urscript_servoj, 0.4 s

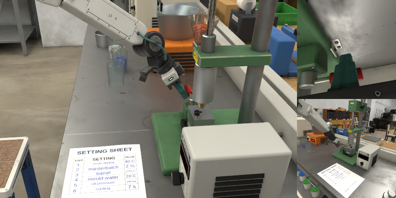R joints 76 36 91 -25 22 36, 393 -789 45, -2 -56 -83, 100 -2 -1, 0. Camera -529 -565 569, 86 -9 -50, -10 -99 0
servoj([1.3221, 0.6277, 1.5880, -0.4320, 0.3767, 0.6200])
rq_move(255)

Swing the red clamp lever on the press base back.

servoj([1.3209, 0.5875, 1.6321, -0.4143, 0.3660, 0.5932])
rq_move(162)
